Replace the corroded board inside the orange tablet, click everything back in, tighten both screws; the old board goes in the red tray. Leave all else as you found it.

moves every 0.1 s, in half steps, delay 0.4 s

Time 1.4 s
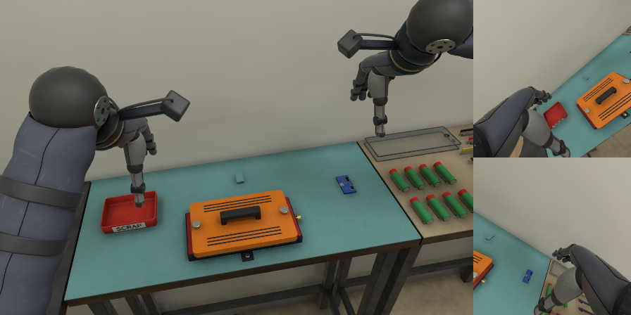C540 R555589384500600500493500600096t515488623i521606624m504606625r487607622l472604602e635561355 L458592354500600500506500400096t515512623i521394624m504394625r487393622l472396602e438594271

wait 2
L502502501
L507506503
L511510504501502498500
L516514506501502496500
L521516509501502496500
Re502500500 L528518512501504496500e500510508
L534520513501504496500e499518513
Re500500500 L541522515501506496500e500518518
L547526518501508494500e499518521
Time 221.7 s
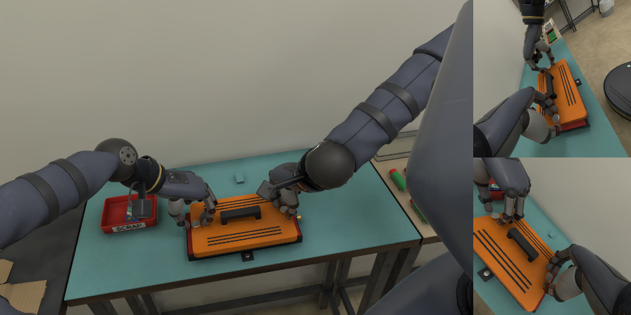C540 R517638373500600500452500588022t515528624i524565625m506565625r490540563l479539559e592553380 L471638366500600500411500455023t515473625i524434625m506434625r490460564l479461557e413570292

R500498500498450500500 L501498498500450500500e504490499
R500500502498450500500 L501500498500450498500e492522494
R500502500498454500500 L500500500500452500500e489538496
R500500500500462500500 L499500502500460500500
R500498500500470502500 L499500502502468500500e494530501
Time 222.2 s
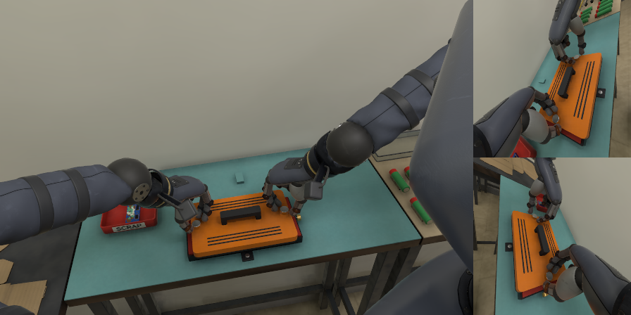C540 R517638373501600500413501549023t515528624i523566625m506565625r490540566l479539560e606550378 L471638366500600500447500415023t515473625i524434625m507434625r490460566l479461559e414556288

R501500498498472500500 L500500500500472500500e495532503
R500500500500474500500e451448477 L500500498500474500500
R497498505502476501500 L498500500500474500500e497522507
R499500502502476500500 L500500500500474500500
R504502501500474500500 L505500503500474502500
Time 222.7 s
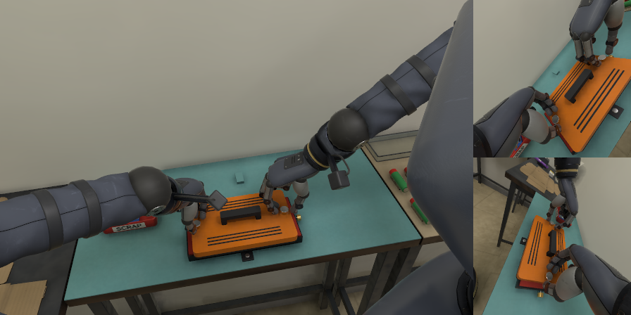C540 R517638373500600499401500515023t515528624i523566625m506565625r490540566l479539560e604542374 L471638366500600500482500402023t515473625i524434625m507434625r490460566l479461559e412563288

R504502501500470500500e552588527 L504498501500472502500
R500500500500454500500e550616527 L500500498500454500500
R498498499500436500500e533630525 L498500499500436500500
R502500501500424500500 L500502502498426500500
R503502503500410500500 L502502501498412500500
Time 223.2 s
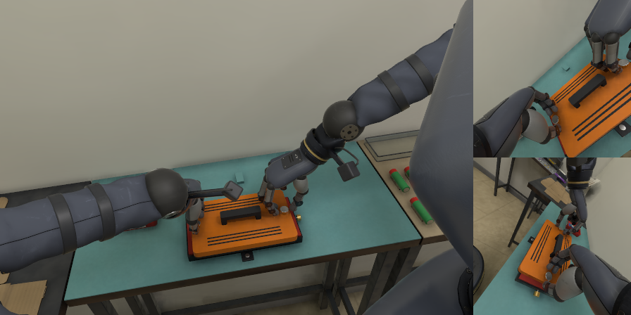C540 R517638373501600500400501494023t515528624i523566625m506566625r490540566l479539560e606546376 L471638366500600501503501400023t515473625i524434625m507434625r490460566l479461559e412568290

R500500500500398500500 L502500500498398500500e560494589
R498500499500392500500 L500500498498392500500
R498500499500390500500e404518512 L500498500499392502500e568486576
R498500500500390500500 L502502500498392500500e573456567
R500500500502398500500 L500500500498398500500e573448555
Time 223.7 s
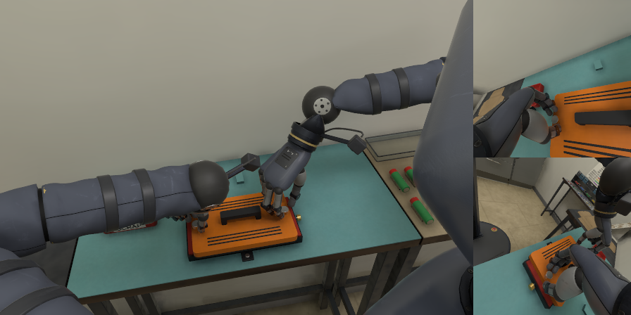C540 R517638373501600500427501431023t515528624i523566625m506566625r490540566l479539560e610572382 L471638366501600500567500425023t515473625i524434625m507434625r490460566l479461559e419569304

R500500500501418498500e425492495 L500498500498418500500e551468535
R500500500501444498500 L500496500498444500500e534480521
R498500500501472498500 L500498500500472500500
R500500500502490500500
hold
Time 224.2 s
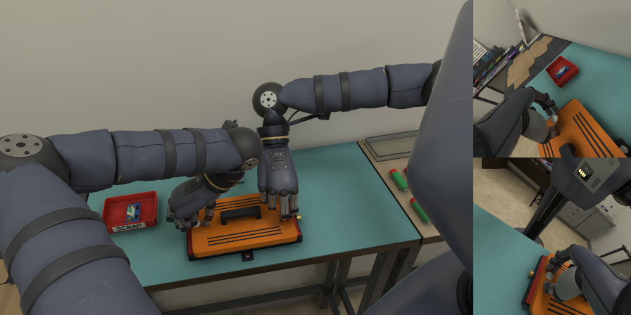C540 R517638373499600499514499401023t515528624i523566625m506566625r490540566l479539560e587578384 L471638366500600500599500511023t514473625i524434625m507434625r490460566l479461559e436563323

L502500500498500500500
hold
hold
R500500500502502500500t500504500i500496500m500495500 Lt501494500i500505500m500504500
L500500498500502500500
